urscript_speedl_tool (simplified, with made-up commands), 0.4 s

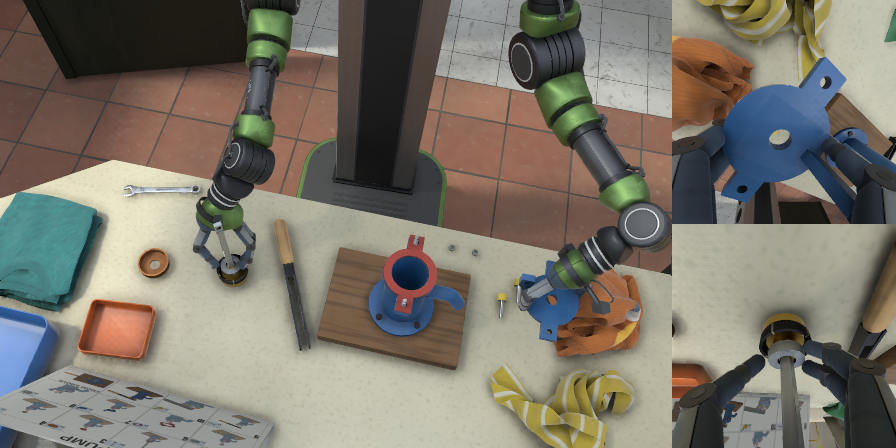R -209 1219 546, 6 89 -46, 99 -1 12, 40, tips 0 -29 144, 12 30 147, -12 26 145. L 388 1116 425, -18 98 -9, -92 -20 -32, 66, tips 0 43 143, 12 -41 145, -12 -39 145. Camera 1277, 1 89 46, 100 -1 0

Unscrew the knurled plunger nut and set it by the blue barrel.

right: speedl(in_tool([-0.005, 0.005, 0.005, 0.94, 0.00, 1.74]), a=5)
right: rq_move(166)
right: set_thumb([0.000, -0.007, 0.003])
right: set_index([0.000, 0.000, 0.000])
right: set_middle([0.000, 0.008, 0.002])
left: speedl(in_tool([0.000, -0.001, 0.000, 0.00, 0.00, 0.00]), a=5)
left: rq_move(151)
left: set_thumb([0.000, 0.000, 0.000])
left: set_index([0.000, 0.000, 0.000])
left: set_middle([0.000, 0.000, 0.000])
